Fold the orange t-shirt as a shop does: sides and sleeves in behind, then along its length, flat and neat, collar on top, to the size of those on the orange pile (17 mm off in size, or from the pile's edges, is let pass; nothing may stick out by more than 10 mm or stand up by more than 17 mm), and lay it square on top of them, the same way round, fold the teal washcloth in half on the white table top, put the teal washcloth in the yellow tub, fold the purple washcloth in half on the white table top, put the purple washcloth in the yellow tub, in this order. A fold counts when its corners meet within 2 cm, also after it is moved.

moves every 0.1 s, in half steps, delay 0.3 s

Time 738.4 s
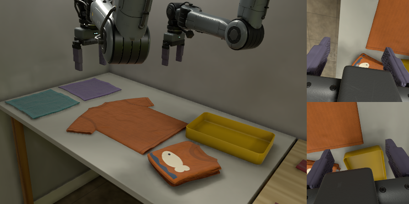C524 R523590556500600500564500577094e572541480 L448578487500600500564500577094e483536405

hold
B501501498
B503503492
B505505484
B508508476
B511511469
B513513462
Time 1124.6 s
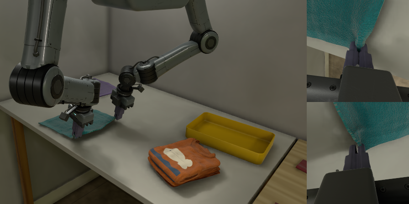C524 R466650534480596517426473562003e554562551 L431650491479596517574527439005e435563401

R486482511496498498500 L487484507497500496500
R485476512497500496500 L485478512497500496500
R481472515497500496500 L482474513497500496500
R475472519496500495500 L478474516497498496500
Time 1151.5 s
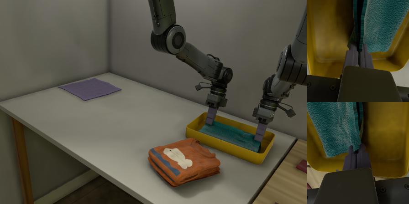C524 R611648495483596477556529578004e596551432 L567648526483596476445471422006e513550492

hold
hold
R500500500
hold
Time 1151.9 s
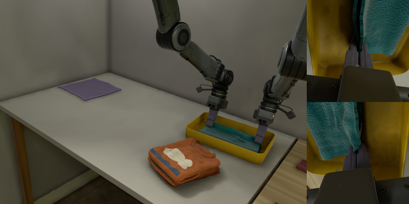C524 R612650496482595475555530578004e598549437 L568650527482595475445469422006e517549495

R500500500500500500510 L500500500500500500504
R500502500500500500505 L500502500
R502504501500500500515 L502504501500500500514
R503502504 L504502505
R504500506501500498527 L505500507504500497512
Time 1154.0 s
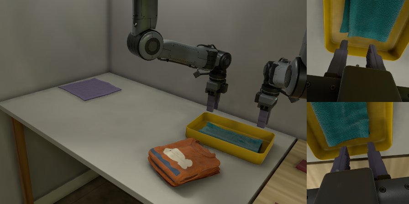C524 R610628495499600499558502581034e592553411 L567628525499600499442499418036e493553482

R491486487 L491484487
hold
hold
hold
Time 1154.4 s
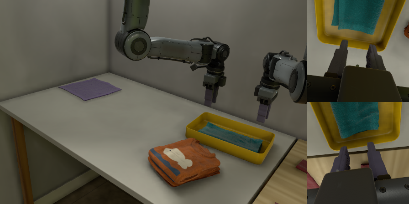C524 R606620488500600500558500581034e591553400 L563620519500600500442500418036e483553478

R500500500 L499502502
L503504504
L505508507499500502500
L508512511496500503500
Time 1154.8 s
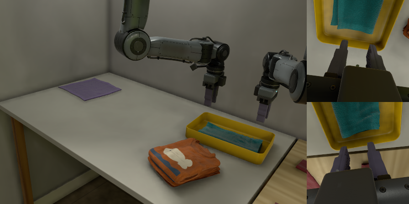C524 R606620488500600500558500582034e590553400 L563620519500600500442500418036e483553477

L509518513496500503500
L512522515495500504497
L513526518494500504500
L514530521494500504500
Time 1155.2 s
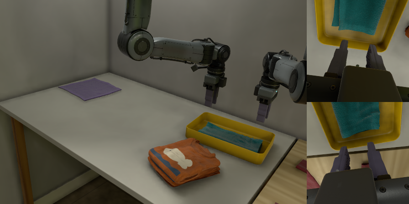C524 R606620488500600500558500582034e590553400 L564623521499600498442497418036e487553478

L512536520493500505500
L514538521493500505500
L513538518493500505500
L509538513493500505500
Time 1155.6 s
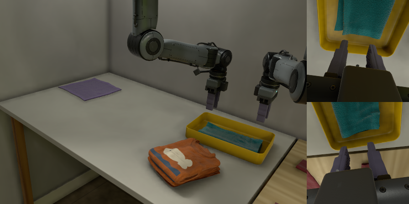C524 R606620488500600500558500582034e590553400 L567630525495600493442491419033e496553482

L506538510493500505500
L504538505494500504500
L504538505496500503497
L503538504496500503500e528492515
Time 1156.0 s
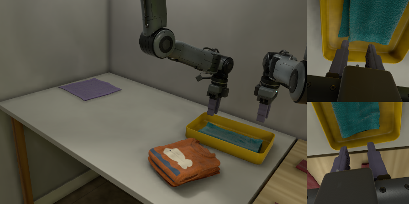C524 R606620488500600500558500582034e590553400 L569637528491599487443485419033e503553486

L503534504e528492512
L502530501
L499524502499500502500
L499518502
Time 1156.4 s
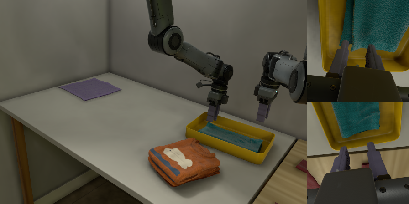C524 R606620488500600500558500582034e590553400 L570647529489598484443480420030e512551491

L502510501
L500508500
hold
hold
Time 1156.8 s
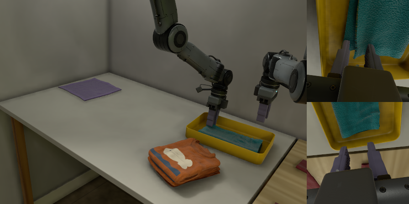C524 R606620488500600500558500582034e590553400 L570651530488598483443479420030e514550493

hold
hold
L500500500497500501495
L498500499496500503489
L500500500495500504500
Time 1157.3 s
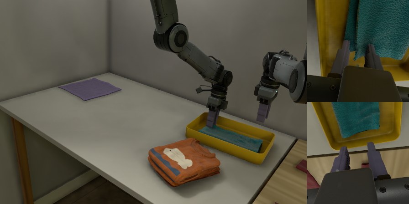C524 R606620488500600500558500582034e590553400 L570651530488598483443479420030e515549493

L499502497493500505487
L501502498493500505500
L500502500493500505495
L498502499493500505500
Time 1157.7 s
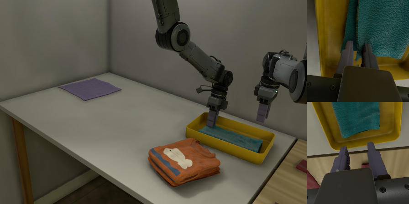C524 R606620488500600500558500582034e590553400 L570652529486597480444476421013e516549495

L498500499493500505495
L500500500494500504500
L500500500496500503500
hold
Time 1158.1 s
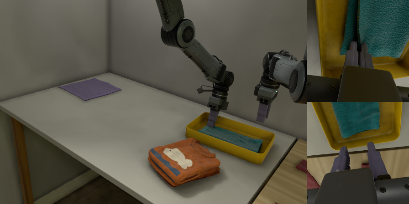C524 R606620488500600500558500582034e590553400 L570652529481595474445468423003e522546500

hold
hold
hold
hold
L500500500
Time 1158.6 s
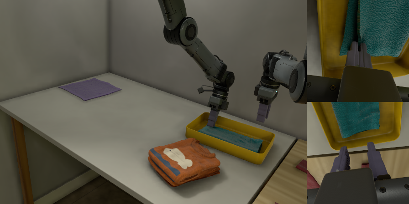C524 R606620488500600500558500582034e590553400 L570652529480594473446466423003e523545501

L502500501
L503500504501500498500
L504500505504500497500
L504502506505500496500
L507502508505500496500
L507500508506500496500
L507500508506500496500
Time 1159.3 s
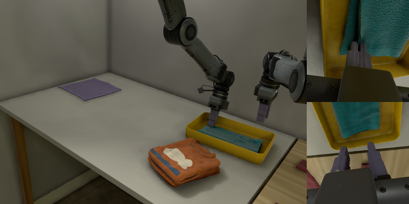C524 R606620488500600500558500582034e590553400 L570652530482595474445468423003e522546500

L504502506504500497500
L504500506504500497500
L504500505504500497500
L502502501
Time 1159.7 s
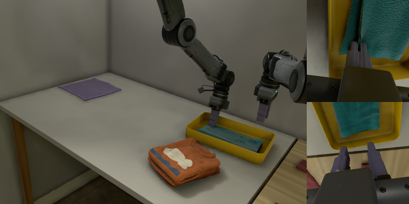C524 R606620488500600500558500582034e590553400 L572652531484596478444473422003e522546500

hold
hold
hold
L500498500
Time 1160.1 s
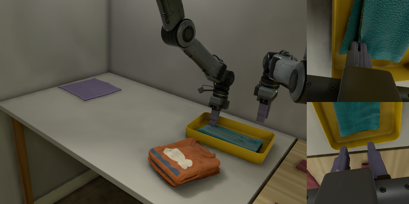C524 R606620488500600500558500582034e590553400 L572653532486597480444475421003e521546500

L500496500
L498492499
L497490496
L499488497
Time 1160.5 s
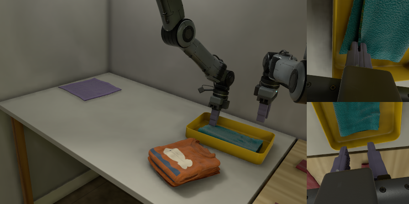C524 R606620488500600500558500582034e590553400 L573652532486597480444475421003e521546499

L500484500
L501484503504500497500
L502486505506500496500
L504492506
